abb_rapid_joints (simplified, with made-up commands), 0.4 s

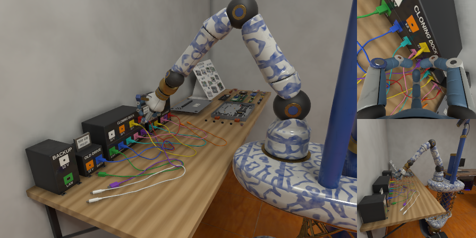R joints -8 25 -6 113 51 1 13, 638 34 147, 67 0 -74, 37 -87 33, 18, tips 0 -17 132, 14 8 132, -15 8 132. Torso joints 495. Base. Camera 42 841 494, 43 -83 -34, -89 -45 -4
MoveAbsJ [-8.1,24.6,-5.9,113.4,50.8,0.6,13.5], v10, fine, tool0;
g_MoveTo 17.6;
Set_thumb [0.0,-17.2,132.5];
Set_index [14.3,8.4,131.7];
Set_middle [-14.5,8.1,131.9];
Set_torso [494.8];
Set_base [0.0,0.0,0.0];

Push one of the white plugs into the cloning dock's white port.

MoveAbsJ [-38.8,24.8,-34.1,111.2,44.3,14.9,23.3], v400, fine, tool0;
g_MoveTo 18.2;
Set_thumb [0.0,-17.5,132.7];
Set_index [14.7,8.7,132.0];
Set_middle [-14.1,7.6,131.6];
